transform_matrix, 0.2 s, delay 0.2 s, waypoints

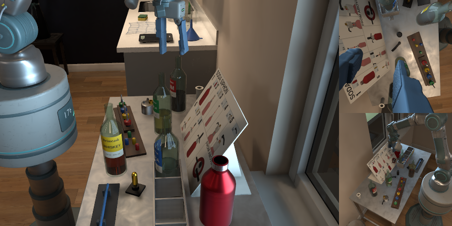R 531 -40 402, -1 -1 -100, -92 39 0, 55. Base. Camera 582 -978 707, -4 87 -50, 100 3 -1
matrix: -0.387 -0.922 -0.009 0.531 -0.922 0.387 -0.014 -0.040 0.017 0.003 -1.000 0.402; gripper: 0.055
base: 0.000 0.000 0.000

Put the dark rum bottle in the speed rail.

matrix: -0.358 -0.934 0.001 0.527 -0.934 0.358 -0.007 0.080 0.006 -0.003 -1.000 0.382
